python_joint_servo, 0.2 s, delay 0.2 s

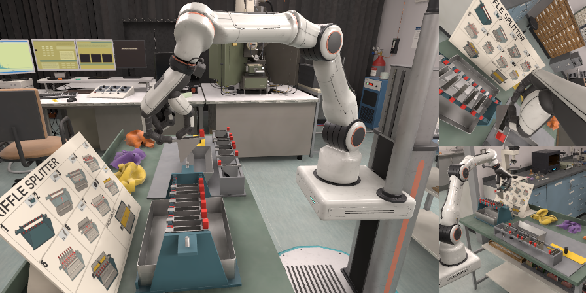R joints -28 24 67 -47 89 -3, 642 238 257, -25 -26 -93, 96 3 -27, 0, tips 25 52 154, 26 84 157, 9 63 89, -15 61 79, -31 60 72. Torso joints 436. Base. Camera 555 970 509, -4 -94 -35, -100 4 1
arm.servo_j([-0.494, 0.417, 1.178, -0.825, 1.553, -0.052])
arm.gripper.move(0.000)
arm.move_thumb(0.025, 0.052, 0.154)
arm.move_index(0.026, 0.084, 0.157)
arm.move_middle(0.009, 0.063, 0.089)
arm.move_ring(-0.015, 0.061, 0.079)
arm.move_little(-0.031, 0.060, 0.072)
torso.move(0.436)
base.move(0.000, 0.000, 0.000)

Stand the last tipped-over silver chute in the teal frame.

arm.servo_j([-0.500, 0.414, 1.281, -0.787, 1.418, 0.015])
arm.move_thumb(0.026, 0.061, 0.149)
arm.move_index(0.026, 0.076, 0.154)
arm.move_ring(-0.014, 0.061, 0.079)
